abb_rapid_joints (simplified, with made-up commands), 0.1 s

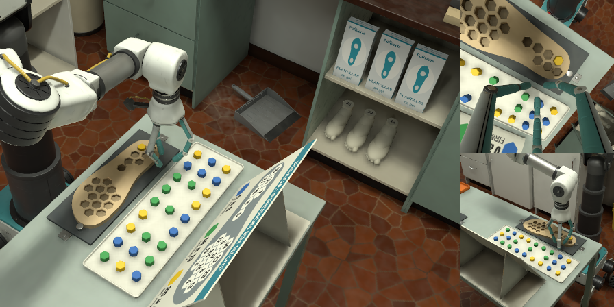R joints 75 18 -111 110 66 -72 9, 426 55 45, 0 0 -100, 1 100 0, 32, tips 0 -22 199, 19 11 200, -20 11 200. Torso joints 478. Camera 979 -755 1143, -29 61 -74, 86 51 9
MoveAbsJ [74.6,17.6,-110.6,110.0,66.2,-72.5,9.5], v10, fine, tool0;
g_MoveTo 31.8;
Set_thumb [0.0,-22.2,199.4];
Set_index [19.0,11.1,199.6];
Set_middle [-19.7,11.3,199.9];
Set_torso [478.3];

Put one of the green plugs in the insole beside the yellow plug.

MoveAbsJ [75.3,16.9,-108.8,101.7,70.0,-71.0,1.1], v400, fine, tool0;
g_MoveTo 31.7;
Set_thumb [0.0,-22.3,199.3];
Set_index [18.5,11.0,199.5];
Set_middle [-19.7,11.5,199.8];
